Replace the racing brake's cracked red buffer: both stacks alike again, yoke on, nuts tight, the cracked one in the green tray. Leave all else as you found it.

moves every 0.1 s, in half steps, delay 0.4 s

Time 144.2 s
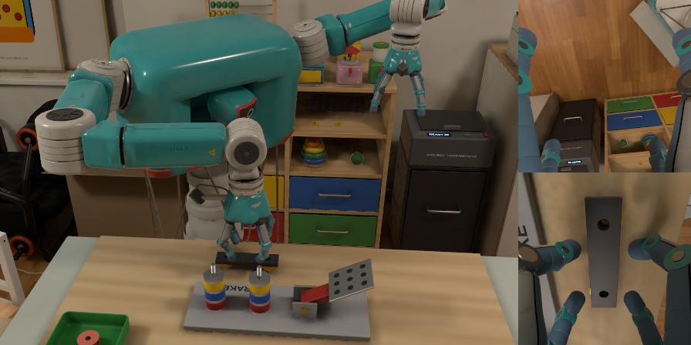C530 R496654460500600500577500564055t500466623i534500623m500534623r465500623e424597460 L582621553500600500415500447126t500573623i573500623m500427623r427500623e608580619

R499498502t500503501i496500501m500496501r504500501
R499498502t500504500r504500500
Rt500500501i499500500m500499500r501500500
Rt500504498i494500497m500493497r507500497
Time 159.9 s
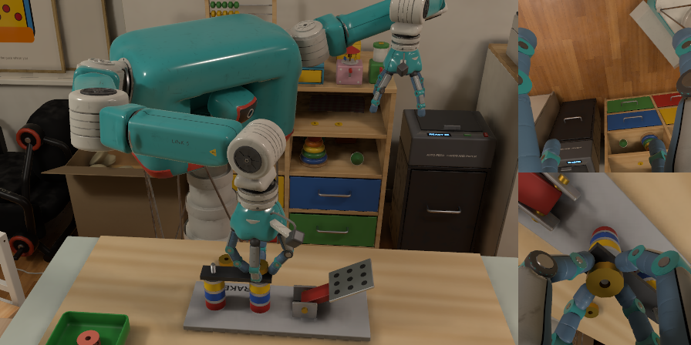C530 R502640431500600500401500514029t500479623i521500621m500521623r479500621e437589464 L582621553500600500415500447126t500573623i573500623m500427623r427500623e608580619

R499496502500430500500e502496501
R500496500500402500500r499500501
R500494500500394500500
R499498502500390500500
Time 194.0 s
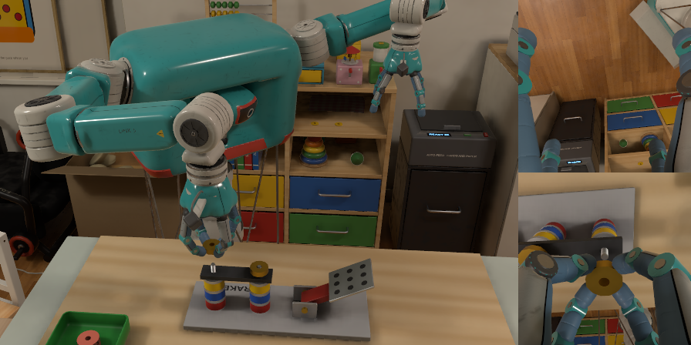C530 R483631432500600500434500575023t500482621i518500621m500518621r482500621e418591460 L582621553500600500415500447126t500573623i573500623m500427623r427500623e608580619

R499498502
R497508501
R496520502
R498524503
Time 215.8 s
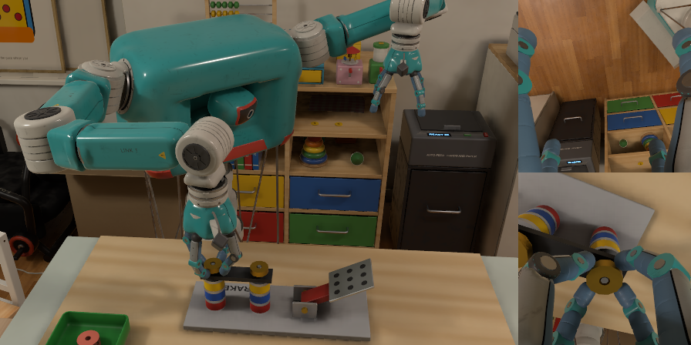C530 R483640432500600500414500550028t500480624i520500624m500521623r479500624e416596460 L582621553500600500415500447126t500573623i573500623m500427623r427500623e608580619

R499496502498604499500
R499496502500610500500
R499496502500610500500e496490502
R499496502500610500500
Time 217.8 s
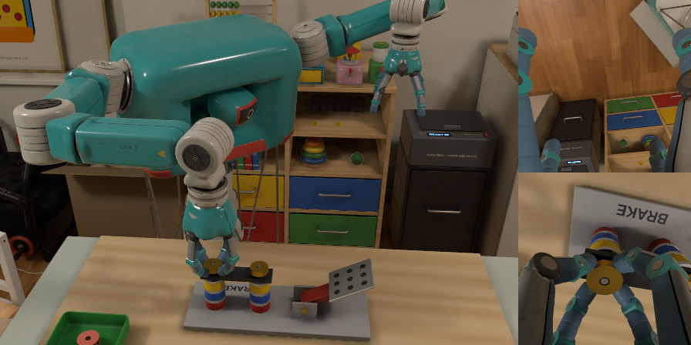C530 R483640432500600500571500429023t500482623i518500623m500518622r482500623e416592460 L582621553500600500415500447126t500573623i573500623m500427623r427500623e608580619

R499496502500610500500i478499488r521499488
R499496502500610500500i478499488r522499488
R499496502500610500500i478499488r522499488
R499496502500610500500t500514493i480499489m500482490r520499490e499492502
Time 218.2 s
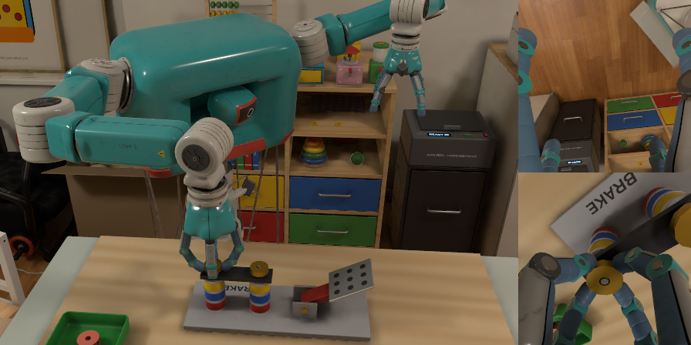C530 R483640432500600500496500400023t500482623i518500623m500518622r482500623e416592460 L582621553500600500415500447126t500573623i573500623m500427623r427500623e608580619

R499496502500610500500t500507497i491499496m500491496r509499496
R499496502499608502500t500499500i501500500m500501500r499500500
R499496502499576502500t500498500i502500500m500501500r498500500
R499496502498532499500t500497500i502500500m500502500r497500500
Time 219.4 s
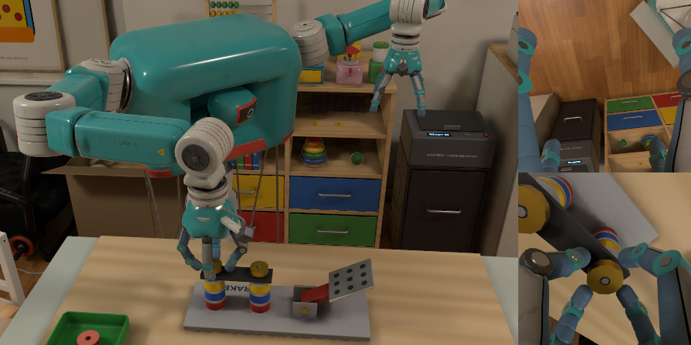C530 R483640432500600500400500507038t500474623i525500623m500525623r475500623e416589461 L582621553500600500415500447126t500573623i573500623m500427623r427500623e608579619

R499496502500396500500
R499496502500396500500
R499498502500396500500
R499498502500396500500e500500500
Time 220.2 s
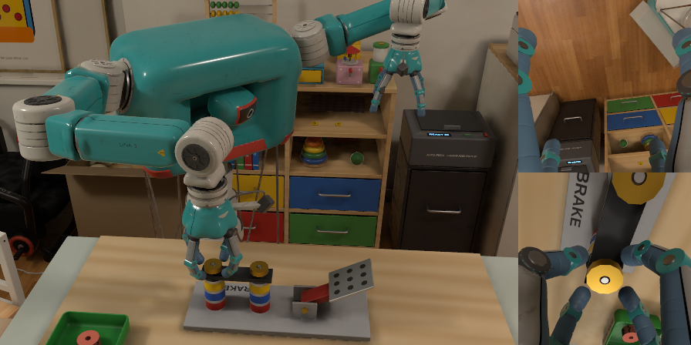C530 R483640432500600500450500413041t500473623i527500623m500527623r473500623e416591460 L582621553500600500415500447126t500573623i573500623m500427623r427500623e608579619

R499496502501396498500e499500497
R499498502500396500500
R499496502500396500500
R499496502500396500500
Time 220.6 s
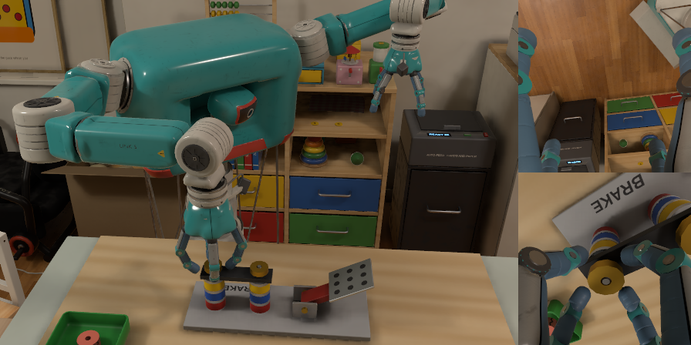C530 R483640433500600500526500404041t500473623i527500623m500527623r473500623e416592460 L582621553500600500415500447126t500573623i573500623m500427623r427500623e608579619

R499498502500396500500
R499498502500394500500e500498500
R500496500500396500500
R500496500500396500500
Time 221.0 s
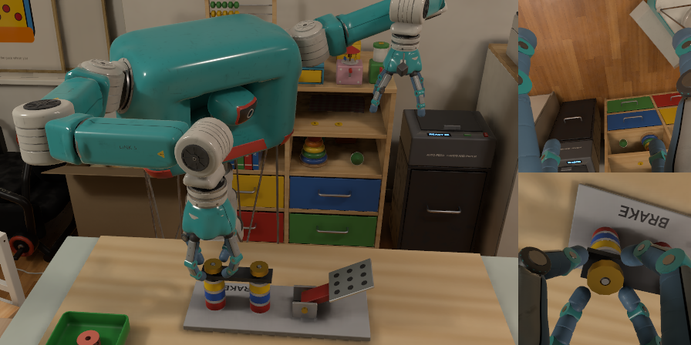C530 R483640432500600500587500451041t500473623i527500623m500527623r473500623e416593460 L582621553500600500415500447126t500573623i573500623m500427623r427500623e608579619

R499500502500396500500
R499498502500396500500
R499496502500396500500
R499496502500396500500e500498500
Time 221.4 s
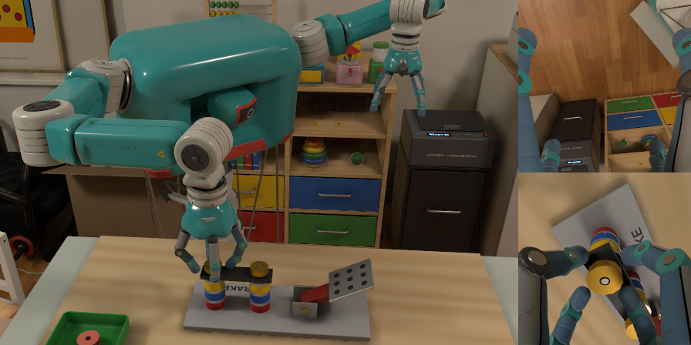C530 R483640432500600500596500528041t500473623i527500623m500527623r473500623e416593460 L582621553500600500415500447126t500573623i573500623m500427623r427500623e608579619

R499498502500396500500t500505500i496500500m500496500r504500500
R499496502500396500500i495500500m500495500r505500500
R499498502500396500500t500505500i495500500r505500500
R499498502500396500500t500505500i495500500m500495500r505500500
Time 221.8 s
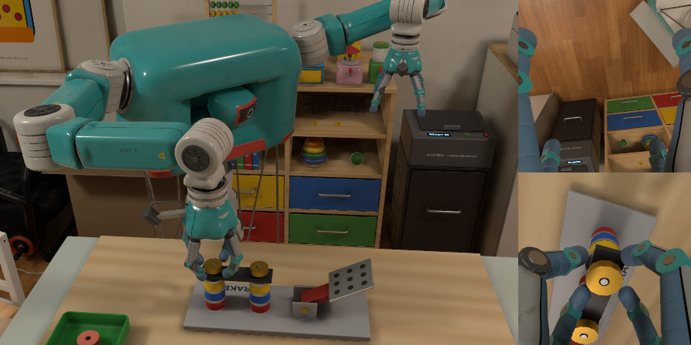C530 R483640432500600500548500588041t500473623i527500623m500527623r473500623e416595460 L582621553500600500415500447126t500573623i573500623m500427623r427500623e608579619

R499496502500402500500t500505500i495500500m500495500r505500500e500498500
R499496502500440500500t500503500i495500500m500495500r505500500
R499496502500480500500t500500499i499500500m500497500r501500500
Rt500507497i491500496m500491496r509500496
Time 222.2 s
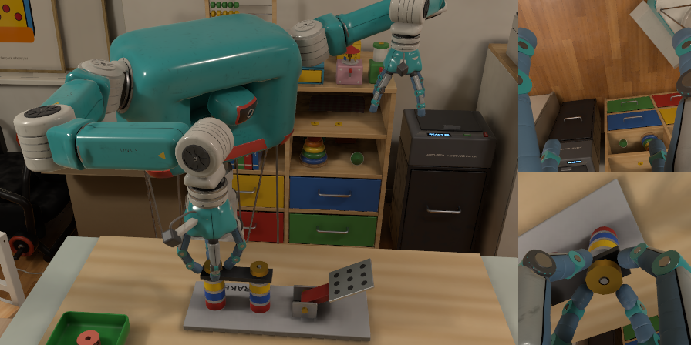C530 R483640432500600500471500596032t500478623i523500623m500523623r477500623e416595460 L582621553500600500415500447126t500573623i573500623m500427623r427500623e608579619

Rt500514493i482500491m500484491r517500491
R499496502500508500500t500518491i477500487m500478487r523500487
R499496502498542499500m500479488
R499496502498582499500
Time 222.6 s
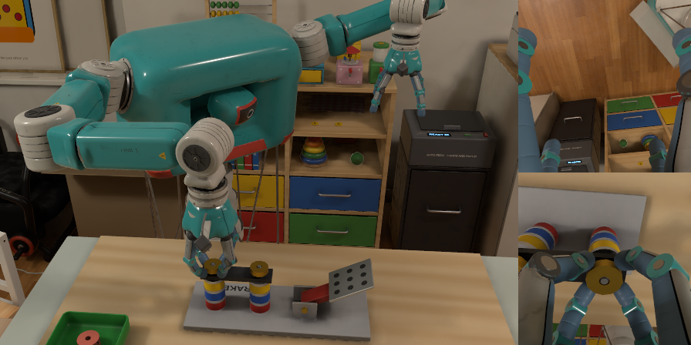C530 R483640432500600500431500572027t500479624i520500624m500520624r480500624e416595460 L582621553500600500415500447126t500573623i573500623m500427623r427500623e608579619

R499494502500600500500
R499496502500602500500e499490502
R499496502500602500500 Le502506497
R499494502500602500500
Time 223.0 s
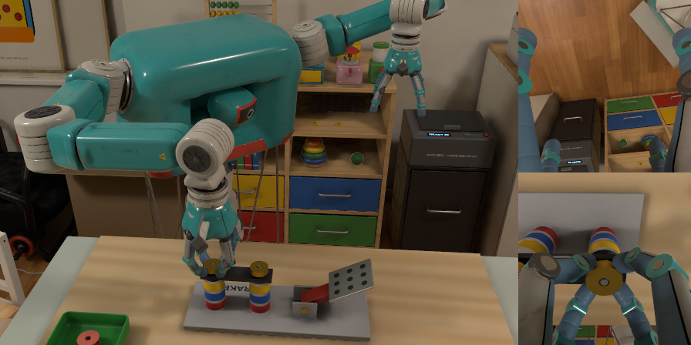C530 R483640432500600500441500581023t500482623i518500623m500518622r482500622e416595460 L582621553500600500415500447126t500573623i573500623m500427623r427500623e608579619

R499494502500602500500
R499494502498602499500e497492501
R499496502498604499500
R499496502500604500500
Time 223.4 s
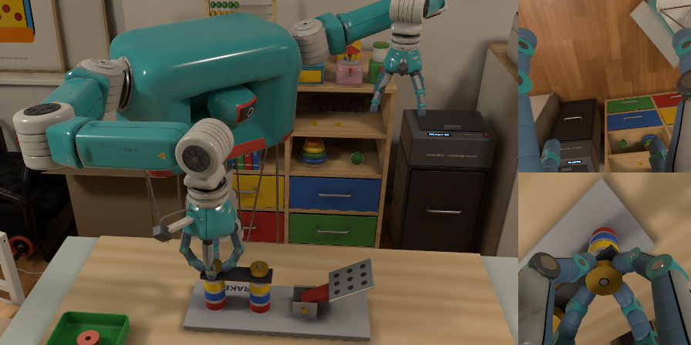C530 R483640432500600500514500599023t500482623i518500623m500518622r482500622e416595460 L582621553500600500415500447126t500573623i573500623m500427623r427500623e608579619

R497494501500602500500
R499496502500602500500e503494499
R499496502500604500500
R497494501500602500500
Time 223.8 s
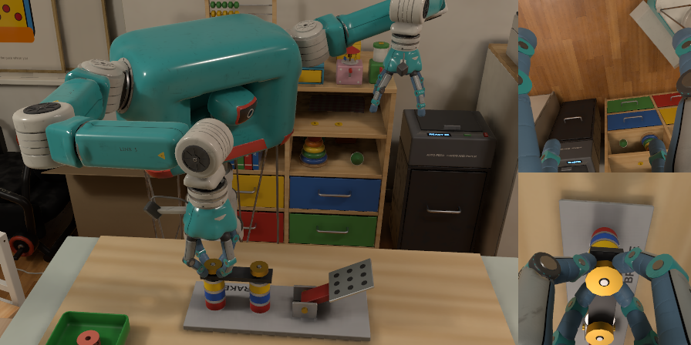C530 R483641432500600500579500561023t500482623i518500622m500518622r482500622e416594460 L582621553500600500415500447126t500573623i573500623m500427623r427500623e608580619

R497494501500602500500
R499496502500602500500e497490501
R499496502500602500500
R499496502500604500500
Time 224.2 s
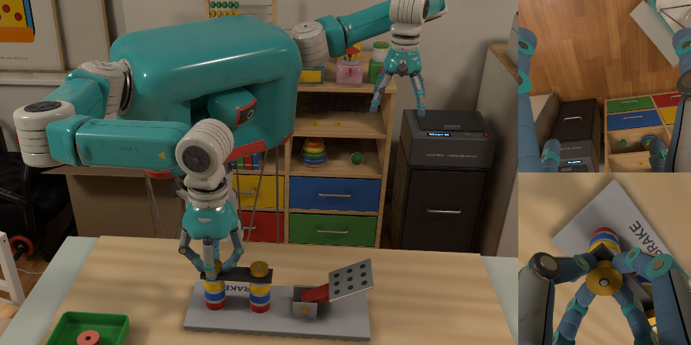C530 R483641432500600500599500487023t500482623i518500622m500518622r482500622e416593460 L582621553500600500415500447126t500573623i573500623m500427623r427500623e608581619

R499496502500602500500
R498494503499602502500
R498494503497602501500
R499496502498604499500e499492502
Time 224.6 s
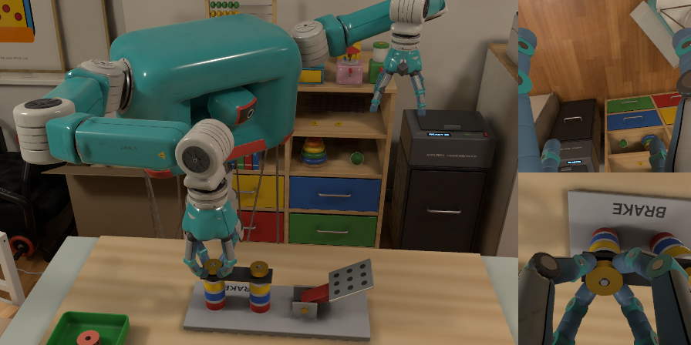C530 R483641432500600500562500421023t500482623i518500622m500518622r482500622e416592460 L582621553500600500415500447126t500573623i573500623m500427623r427500623e608580619

R499496502500604500500
R498496503500596500500
R498496503500560500500
R499494502500522500500
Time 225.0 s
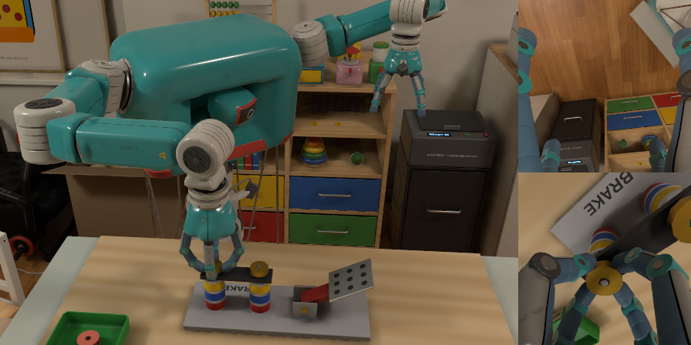C530 R483641432500600500489500401023t500482623i518500623m500518622r482500623e416592460 L582621553500600500415500447126t500573623i573500623m500427623r427500623e608580619

hold
hold
hold
hold
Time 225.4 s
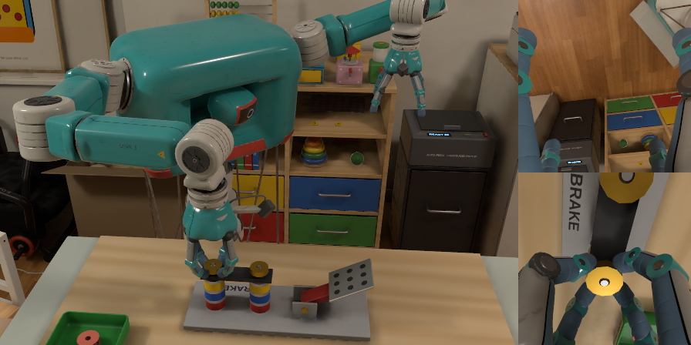C530 R483641432500600500432500426023t500482623i518500623m500518622r482500622e416591460 L582621553500600500415500447126t500573623i573500623m500427623r427500623e608580619

R498492503
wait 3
R498492503500546500500i478499488r521499489
R498492503500592500500e499488502 Le500500500
R499494502500608500500e498486503
R497494501498602499500
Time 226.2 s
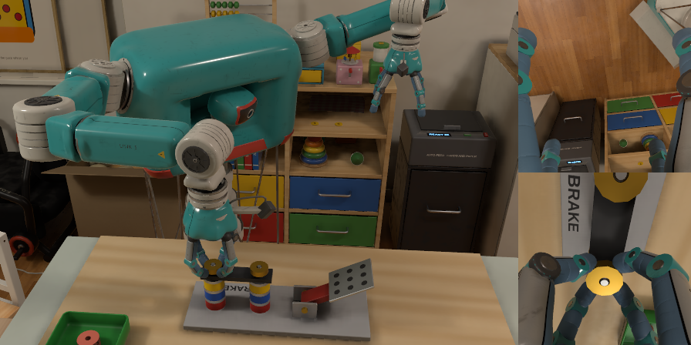C530 R483641432500600500431500428023t500482623i518500623m500518622r482500622e416591460 L582621553500600500415500447126t500573623i573500623m500427623r427500623e608580619

R497494501500566500500
hold
R497496501499506502500
hold
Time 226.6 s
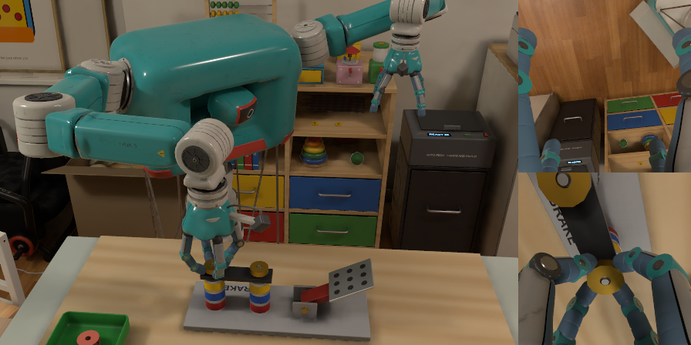C530 R483640433500600500404500473022t500483623i518500623m500518622r483500622e416589461 L582621553500600500415500447126t500573623i573500623m500427623r427500623e608580619

Rt500511495i483499491m501484492r516499492
Rt500504499i494500498m500494498r506500498
Rt500499500i501500500m500501500r499500500
R499496502t500498500i502500500m500502500r498500500
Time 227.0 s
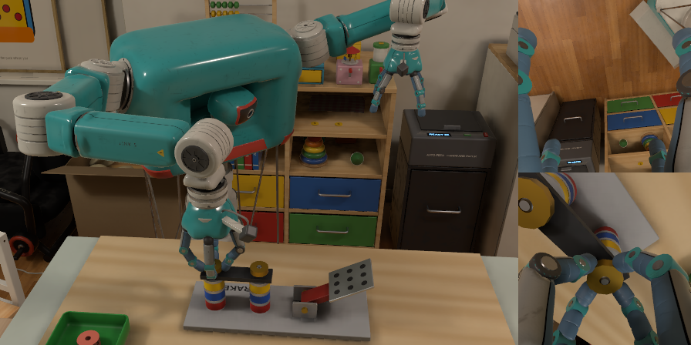C530 R483640432500600500400500500023t500482623i518500623m500518622r482500623e416589461 L582621553500600500415500447126t500573623i573500623m500427623r427500623e608580619

R499496502t500497499i503500499m500503499r497500499
Rt500497499i503500499m500504499r496500499
Rt500492499i508500500m500508500r492500500
Rt500494500m500507501
hold
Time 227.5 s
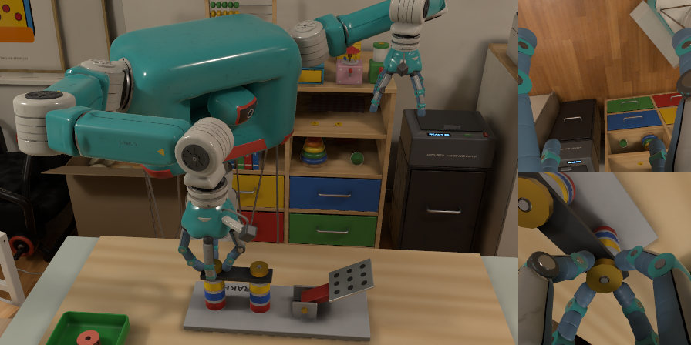C530 R483640432500600500400500501028t500479623i521500623m500520623r480500623e416589461 L582621553500600500415500447126t500573623i573500623m500427623r427500623e608580619

Ri502500500
hold
R499496502
R499492502
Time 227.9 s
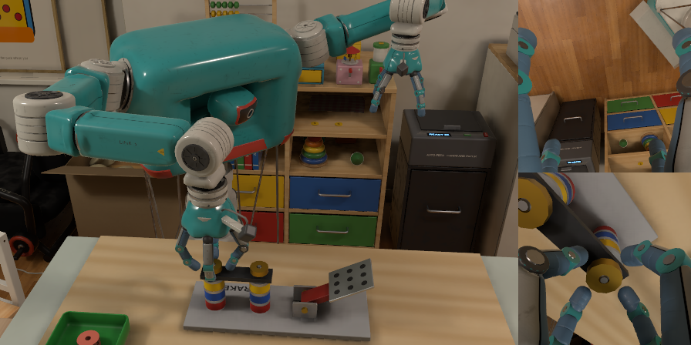C530 R483640432500600500400500502041t500472623i528500623m500527623r473500623e416589461 L582621553500600500415500447126t500573623i573500623m500427623r427500623e608580619

R499480502
R498462503t500495500i505500500m500505500r495500500
R491440511t500487500i513500500m500513500r487500500
R481422524t500482500i517500500m500518500r483500500
R467422543r486500500
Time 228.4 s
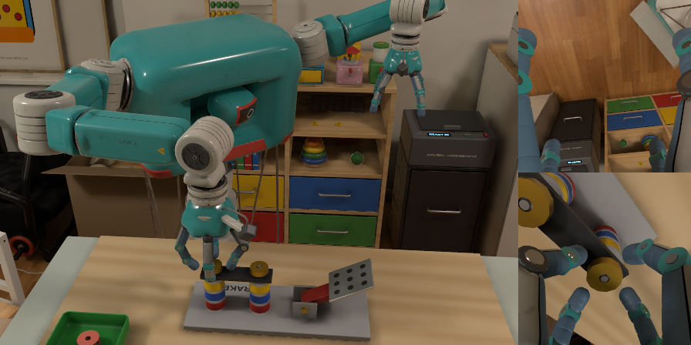C530 R483639433500600500400500502043t500472623i529500623m500528623r472500623e416589461 L582621553500600500415500447126t500573623i573500623m500427623r427500623e608580619

R454432556t500493500
R450444563
R452452560e443454524
R462464547i501500500e454442530
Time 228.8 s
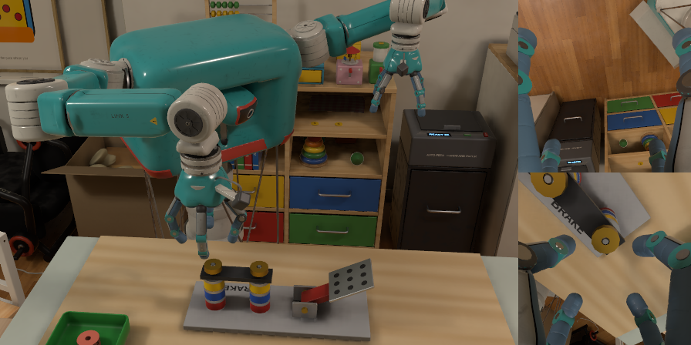C530 R480626436500600500400500502070t500457623i541500623m500541623r459500623e414584462 L582621553500600500415500447126t500573623i573500623m500427623r427500623e608580619

R475476534e468454525
R488488516e485476514
hold
R500498500
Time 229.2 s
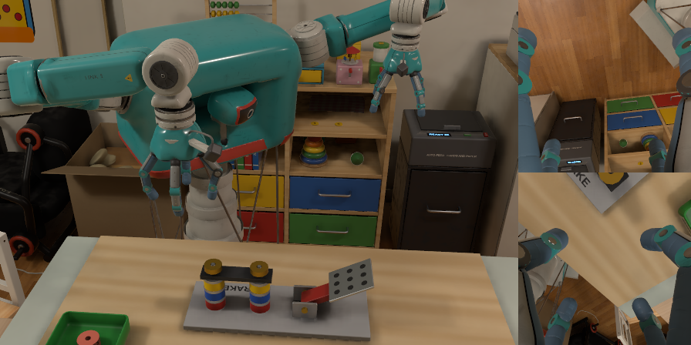C530 R470614449500600499400500502080t500454623i546500623m500546623r454500623e402575466 L582621553500600500415500447126t500573623i573500623m500427623r427500623e608580619

R499496502501500498500
hold
R499498502
hold
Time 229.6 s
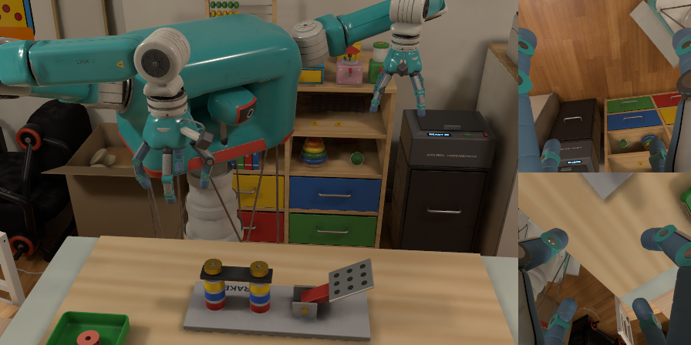C530 R468613452500600500400500502080t500454623i546500623m500547623r454500623e398569469 L582621553500600500415500447126t500573623i573500623m500427623r427500623e608580619

hold
hold
hold
hold
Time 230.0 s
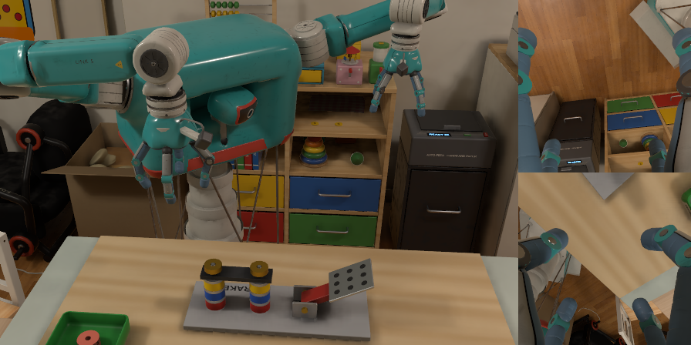C530 R468613452500600500400500502080t500454623i546500623m500547623r454500623e398569469 L582621553500600500415500447126t500573623i573500623m500427623r427500623e608580619

hold
hold
hold
hold
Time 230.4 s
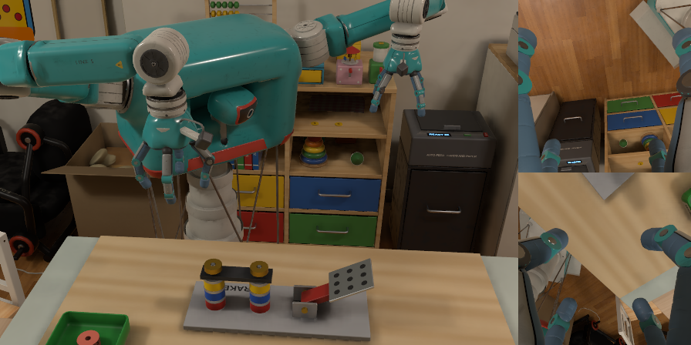C530 R468613452500600500400500502080t500454623i546500623m500547623r454500623e398569469 L582621553500600500415500447126t500573623i573500623m500427623r427500623e608580619

hold
hold
hold
hold
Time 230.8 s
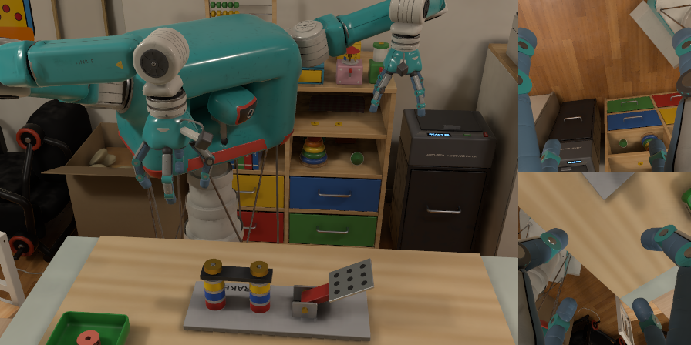C530 R468613452500600500400500502080t500454623i546500623m500547623r454500623e398569469 L582621553500600500415500447126t500573623i573500623m500427623r427500623e608580619

done
